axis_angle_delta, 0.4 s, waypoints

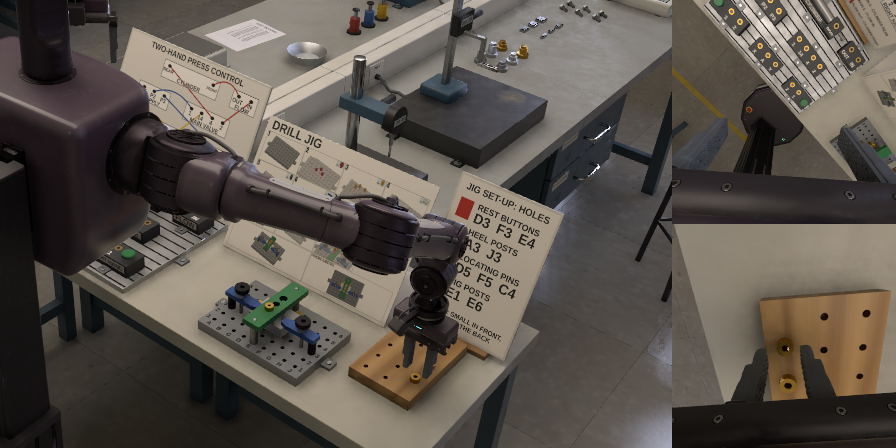R 404 -506 63, 0 0 -100, 9 100 0, 32. L 367 248 454, 0 0 -100, 64 -77 0, 110. Base. Camera -858 -992 1274, 73 39 -57, 52 -85 8

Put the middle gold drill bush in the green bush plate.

right position: 0.1 0.2 -2.3; rotation: -0.28 -0.94 -0.22 0.1
left position: 0.0 0.0 0.0
base: 0.0 0.0 0.0
